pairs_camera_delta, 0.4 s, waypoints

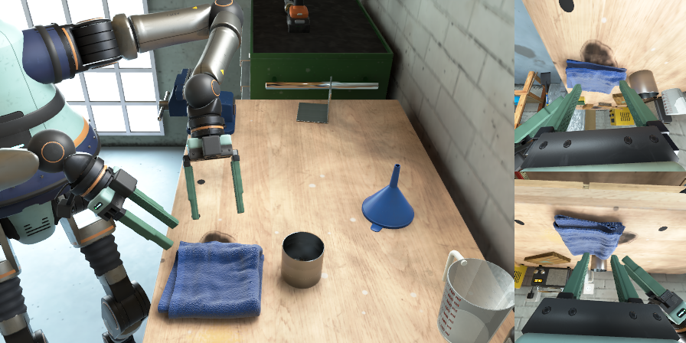R -154 104 801, 70 59 40, 5 -60 80, 40. L -74 72 870, 14 99 -9, 97 -12 22, 73. Camera 652, 0 -81 -58

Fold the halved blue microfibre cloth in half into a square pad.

R: position x=+0 y=+0 z=+0 | L: position x=-2 y=+9 z=+18 rotation rx=-6.4 ry=+14.8 rz=+7.1 grip=+5
